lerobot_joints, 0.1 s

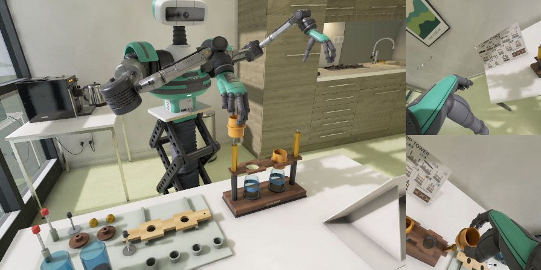R joints 78 38 -64 115 47 -108 80, 489 -117 1090, -1 -1 -100, 94 -35 -1, 41, tips 15 19 124, 23 75 126, 6 74 125, -11 43 56, -22 42 51. L joints 88 98 -56 103 93 -81 6, 410 489 1205, 0 0 -100, -100 1 0, 96, tips 15 12 123, 21 -106 124, 4 -106 125, -13 -107 122, -28 -104 102. Torso joints 308. Base. Camera 952 -597 1309, -74 55 -38, 62 79 -5
{"right_j1.pos": 78.1, "right_j2.pos": 38.2, "right_j3.pos": -63.7, "right_j4.pos": 114.7, "right_j5.pos": 46.7, "right_j6.pos": -108.2, "right_j7.pos": 79.9, "right_grip.pos": 42, "right_thumb_x.pos": 14.7, "right_thumb_y.pos": 18.7, "right_thumb_z.pos": 124.5, "right_index_x.pos": 23.3, "right_index_y.pos": 74.5, "right_index_z.pos": 125.5, "right_middle_x.pos": 6.2, "right_middle_y.pos": 74.2, "right_middle_z.pos": 125.2, "right_ring_x.pos": -10.5, "right_ring_y.pos": 43.1, "right_ring_z.pos": 56.2, "right_little_x.pos": -22.0, "right_little_y.pos": 41.6, "right_little_z.pos": 51.0, "left_j1.pos": 88.0, "left_j2.pos": 97.6, "left_j3.pos": -56.1, "left_j4.pos": 103.1, "left_j5.pos": 93.4, "left_j6.pos": -80.8, "left_j7.pos": 6.4, "left_grip.pos": 100, "left_thumb_x.pos": 15.1, "left_thumb_y.pos": 12.0, "left_thumb_z.pos": 123.1, "left_index_x.pos": 21.1, "left_index_y.pos": -105.7, "left_index_z.pos": 124.2, "left_middle_x.pos": 4.0, "left_middle_y.pos": -106.2, "left_middle_z.pos": 125.3, "left_ring_x.pos": -12.5, "left_ring_y.pos": -106.9, "left_ring_z.pos": 121.6, "left_little_x.pos": -28.1, "left_little_y.pos": -104.4, "left_little_z.pos": 102.2, "t1.pos": 307.7, "forward.pos": 0.0, "left.pos": 0.0, "turn_left.pos": 0.0}

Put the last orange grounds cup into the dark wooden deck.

{"right_j1.pos": 81.2, "right_j2.pos": 31.8, "right_j3.pos": -67.1, "right_j4.pos": 110.8, "right_j5.pos": 47.3, "right_j6.pos": -106.5, "right_j7.pos": 80.4, "right_grip.pos": 27, "right_thumb_x.pos": 16.1, "right_thumb_y.pos": 36.6, "right_thumb_z.pos": 121.3, "right_index_x.pos": 22.3, "right_index_y.pos": 66.2, "right_index_z.pos": 124.3, "right_middle_x.pos": 6.1, "right_middle_y.pos": 65.5, "right_middle_z.pos": 122.6, "right_ring_x.pos": -10.7, "right_ring_y.pos": 43.4, "right_ring_z.pos": 56.1, "right_little_x.pos": -21.3, "right_little_y.pos": 40.8, "right_little_z.pos": 51.6, "left_j1.pos": 88.0, "left_j2.pos": 97.5, "left_j3.pos": -55.9, "left_j4.pos": 103.0, "left_j5.pos": 93.4, "left_j6.pos": -81.0, "left_j7.pos": 6.4, "left_grip.pos": 100, "left_thumb_x.pos": 15.1, "left_thumb_y.pos": 12.0, "left_thumb_z.pos": 123.1, "left_index_x.pos": 21.1, "left_index_y.pos": -105.7, "left_index_z.pos": 124.2, "left_middle_x.pos": 4.0, "left_middle_y.pos": -106.2, "left_middle_z.pos": 125.3, "left_ring_x.pos": -12.5, "left_ring_y.pos": -106.9, "left_ring_z.pos": 121.6, "left_little_x.pos": -28.1, "left_little_y.pos": -104.4, "left_little_z.pos": 102.2, "t1.pos": 306.7, "forward.pos": 0.0, "left.pos": 0.0, "turn_left.pos": 0.0}
